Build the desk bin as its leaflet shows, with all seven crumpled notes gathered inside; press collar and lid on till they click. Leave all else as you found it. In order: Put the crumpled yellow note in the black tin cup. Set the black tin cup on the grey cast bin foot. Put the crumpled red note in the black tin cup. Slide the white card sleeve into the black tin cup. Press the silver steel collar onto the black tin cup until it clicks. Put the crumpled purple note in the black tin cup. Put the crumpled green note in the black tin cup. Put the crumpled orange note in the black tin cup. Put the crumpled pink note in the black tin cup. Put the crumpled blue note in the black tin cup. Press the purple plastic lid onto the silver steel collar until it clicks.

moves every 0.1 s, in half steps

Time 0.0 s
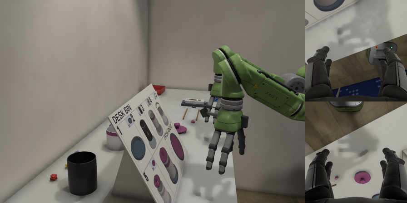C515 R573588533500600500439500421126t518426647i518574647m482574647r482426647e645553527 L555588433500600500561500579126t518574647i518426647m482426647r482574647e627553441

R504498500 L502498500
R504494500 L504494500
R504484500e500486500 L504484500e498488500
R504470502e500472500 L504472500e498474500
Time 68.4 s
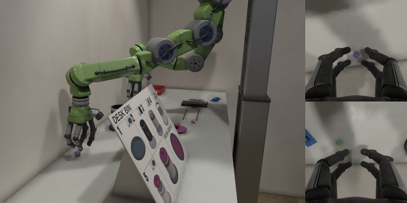C515 R477592628490599502477500403026t518477646i518519645m482519645r482481645e560542627 L437601485496600503457501410031t519526646i518479646m482479646r482521646e510518511

R513514548t500499501i500506502m500505502r500495502 Lt499500500i500499500m500499500r500501500
R507508525501502503500 Lt500499501i500496501m500497501r500504501
R503502508 L502500501m500498501
Ri500501500
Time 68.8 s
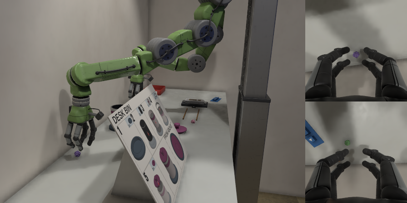C515 R478594635488599503477500403032t518476647i518524647m482524647r482476647e562543628 L437601485495600503457500410032t519525647i518476646m482477646r482524646e510518511

R502498501
hold
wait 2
L504496502
hold
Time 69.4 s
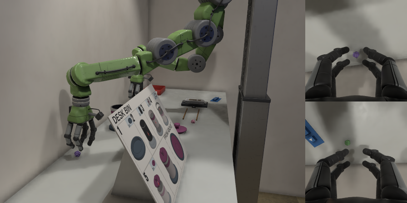C515 R478594635488599503477500403032t518476647i518524647m482524647r482476647e562543628 L437601485495600503457500410033t519524647i518476647m482476647r482525647e510518511

hold
hold
L502520501
L501540503
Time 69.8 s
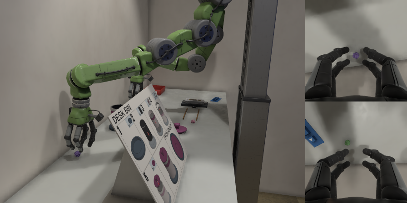C515 R478594635488599503477500403032t518476647i518524647m482524647r482476647e562543628 L437604485496600503457501410033t519524647i518475647m482476647r482525647e510518511

L502546501
L500536500
L502522501
hold
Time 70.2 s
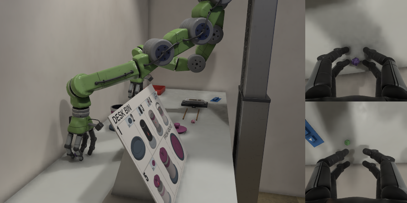C515 R478594635488599503477500403032t518476647i518524647m482524647r482476647e562543628 L437610485495600503457500410032t519524647i518475647m482476647r482525647e507519510

hold
Lt500497500i500503500m500503500r500497500
Lt500491500i500508500m500509500r500492500
Lt500488500i500512500m500512500r500488500
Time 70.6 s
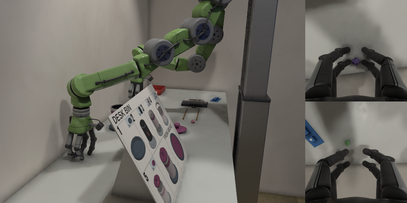C515 R478594635488599503477500403032t518476647i518524647m482524647r482476647e562543628 L437610485495600503457500410022t519518647i518480647m482481647r482520647e507519510

Lt500497500i500503500m500502500r500497500
Lt500496498i500506497m500507497r500493497
Lt500494497i500510496m500513495r500488495
Lt500492496i500512495m500516494r500485494
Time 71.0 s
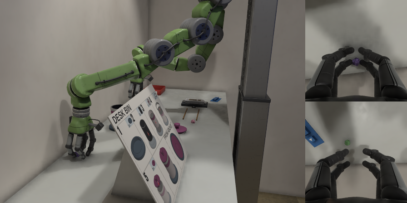C515 R478594635488599503477500403032t518476647i518524647m482524647r482476647e562543628 L437611485495600503457500410004t519510645i518490644m482484646r482517646e507519510

hold
hold
hold
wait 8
L506474507
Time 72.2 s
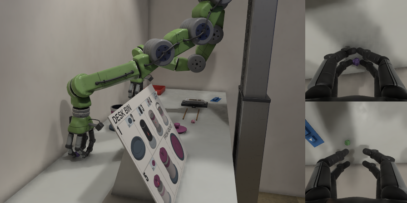C515 R478594635488599503477500403032t518476647i518524647m482524647r482476647e562543628 L437610485495600503457500410000t519508643i518494642m482485646r482517646e507519510

L510452519
L518442546
L530446575
Re497502501 L538450593e556510549
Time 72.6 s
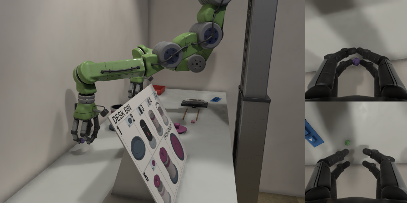C515 R478594635488599503477500403032t518476647i518524647m482524647r482476647e562543628 L441599496495600502457500410000t519508643i518494642m482485646r482517646e516522516

L539452600e552506547
Re497498501 L537452599e549502544
Re498500499 L536454597e545500538
L537454599501500498500
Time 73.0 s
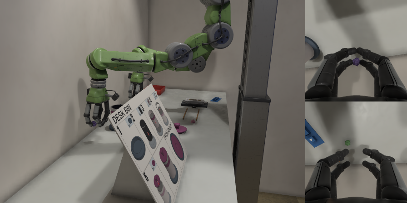C515 R478594635488599503477500403032t518476647i518524647m482524647r482476647e562543628 L448590516494600502457499410000t519508643i518494642m482485646r482517646e527523525

L537454599
L539456600
L541462601
L540468603
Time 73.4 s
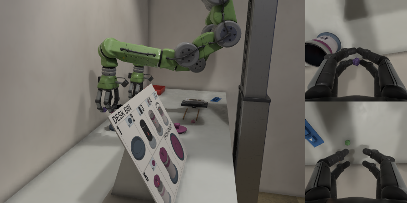C515 R478594635488599503477500403032t518476647i518524647m482524647r482476647e562543628 L455582534494600501458499409000t519508643i518494642m482485646r482517646e535523531

L540476605
L540486605
L538496602
L533510584
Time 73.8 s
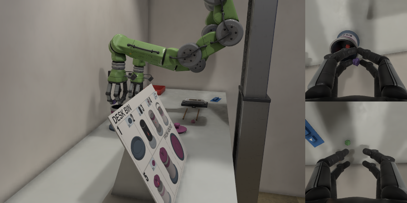C515 R478594635488599503477500403032t518476647i518524647m482524647r482476647e562543628 L462579555495600501458499409000t519508643i518494642m482485646r482517646e540523536

L526526564
L515536536
L507536514i500501500m500513495r500486495
L504524502t500502501i500498501m500509496r500490496
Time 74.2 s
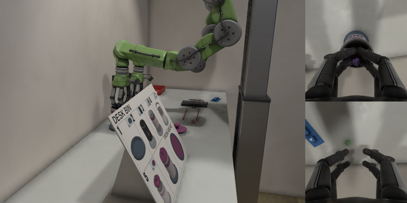C515 R478594635488599503477500403032t518476647i518524647m482524647r482476647e562543628 L465586564495600502457499410000t519508643i518494642m482485646r482517646e541526538

Lt500508503i500491503m500501499r500498499
Lt500512503i500486504m500495500r500503500
Lt500510502i500487503m500495500r500503500
L502498501m500495501r500503501
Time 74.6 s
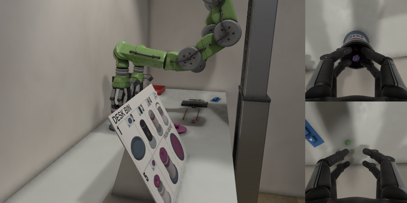C515 R478594635488599503477500403032t518476647i518524647m482524647r482476647e562543628 L465587564495600502457500410022t519520646i518481646m482480646r482520646e541527537

Li500496501m500498501
Lr500501500
Li500498501
Li500498501
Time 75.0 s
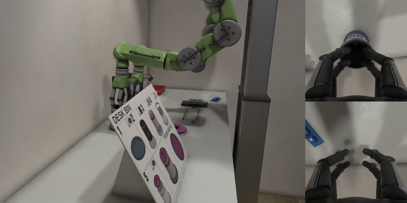C515 R478594635488599503477500403032t518476647i518524647m482524647r482476647e562543628 L465587564495600502457500410025t519521646i518480646m482479647r482521647e541526537

Li500498501
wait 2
L503500499
L501502498i500498500
hold
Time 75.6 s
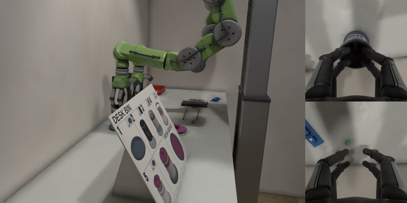C515 R478594635488599503477500403032t518476647i518524647m482524647r482476647e562543628 L465587564495600502457500410025t519521646i518479647m482479647r482521646e541527537

hold
hold
R507516516e498502499 L502476496e500486500
R510534530501500503500e510510506 L499454487e499478497
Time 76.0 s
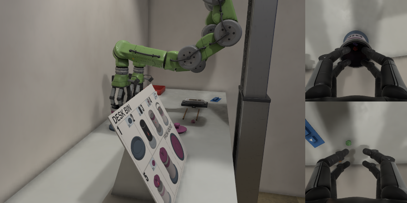C515 R479596637488599503477500403032t518476647i518524647m482524647r482476647e562543628 L465584563495600502457500409027t519521646i518478647m482479647r482521646e541526537

R511552537 L489446457i500499500
R511558531 L483456424i500501500
R507554520501500503500 L476464404
R505544509t500503500i500497500m500497500r500503500 L473470396
